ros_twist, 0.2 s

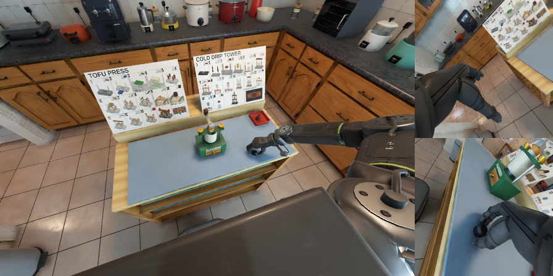R 406 -375 806, 0 0 -100, 49 87 0, 36, tips 13 15 104, 20 63 105, 5 64 105, -9 34 55, -18 32 50. L 325 488 1187, 0 0 -100, -100 0 0, 81, tips 13 10 103, 18 -89 104, 3 -89 105, -11 -90 102, -24 -88 86. Base. Head -17 54. Camera 121 -21 1466, 56 -17 -81, -29 -96 0

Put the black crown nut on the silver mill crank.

right_twist: {linear: {x: 0.000, y: 0.000, z: 0.000}, angular: {x: 0.00, y: 0.00, z: 0.00}}
right_gripper: {position: 0.030}
right_thumb: {thumb_x: -0.001, thumb_y: 0.028, thumb_z: 0.000}
right_index: {index_x: 0.000, index_y: -0.025, index_z: 0.000}
right_middle: {middle_x: 0.000, middle_y: -0.026, middle_z: 0.000}
right_ring: {ring_x: 0.000, ring_y: 0.000, ring_z: 0.000}
right_little: {little_x: 0.000, little_y: 0.000, little_z: 0.000}
left_twist: {linear: {x: 0.000, y: 0.000, z: 0.000}, angular: {x: 0.00, y: 0.00, z: 0.00}}
left_gripper: {position: 0.081}
left_thumb: {thumb_x: 0.000, thumb_y: 0.000, thumb_z: 0.000}
left_index: {index_x: 0.000, index_y: 0.000, index_z: 0.000}
left_middle: {middle_x: 0.000, middle_y: 0.000, middle_z: 0.000}
left_ring: {ring_x: 0.000, ring_y: 0.000, ring_z: 0.000}
left_little: {little_x: 0.000, little_y: 0.000, little_z: 0.000}
cmd_vel: {linear: {x: 0.000, y: 0.000}, angular: {z: 0.00}}
head: {pan: 0.00, tilt: 0.00}
